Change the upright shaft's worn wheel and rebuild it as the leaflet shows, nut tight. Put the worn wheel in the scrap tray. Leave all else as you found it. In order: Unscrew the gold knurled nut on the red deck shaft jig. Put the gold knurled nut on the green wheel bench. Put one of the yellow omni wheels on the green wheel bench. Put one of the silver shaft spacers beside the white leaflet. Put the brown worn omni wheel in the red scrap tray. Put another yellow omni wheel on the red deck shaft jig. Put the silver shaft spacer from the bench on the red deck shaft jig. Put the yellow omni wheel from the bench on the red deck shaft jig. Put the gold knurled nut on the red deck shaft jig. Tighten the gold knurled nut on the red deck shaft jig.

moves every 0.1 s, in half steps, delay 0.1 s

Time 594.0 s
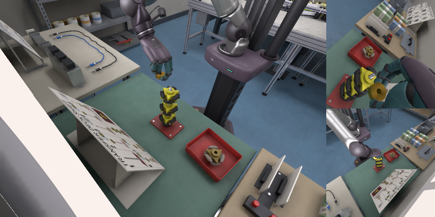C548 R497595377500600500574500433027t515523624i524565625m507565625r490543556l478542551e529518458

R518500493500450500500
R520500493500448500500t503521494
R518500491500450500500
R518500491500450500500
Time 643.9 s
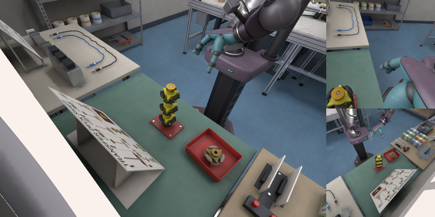C548 R533578378457590490478501598096t514488622i524606624m506606625r490540566l478539560e602500427

hold
R510494504
hold
hold
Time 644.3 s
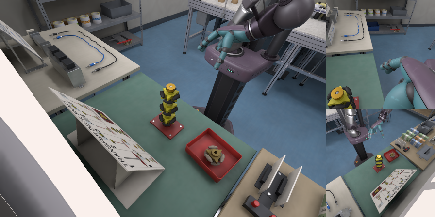C548 R537576379452587487473500596096t514488622i524606624m506606625r490540566l478539560e601498434

hold
hold
hold
hold
R500498504
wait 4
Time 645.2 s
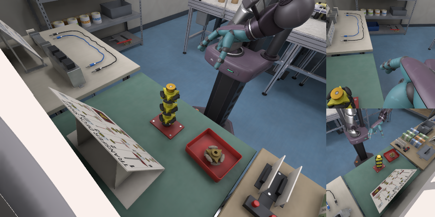C548 R537576379452587487473499596096t514488622i524606624m506606625r490540566l478539560e601498435

hold
hold
hold
hold
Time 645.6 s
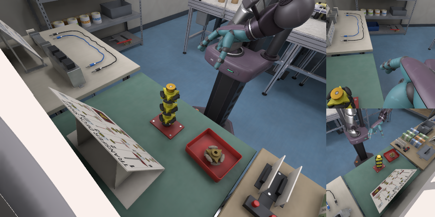C548 R537576379452587487473499596096t514488622i524606624m506606625r490540566l478539560e601498435

hold
hold
hold
hold
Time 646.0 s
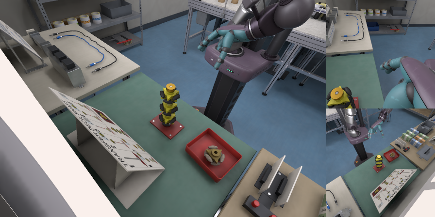C548 R537576379452587487473499596096t514488622i524606624m506606625r490540566l478539560e601498435

done
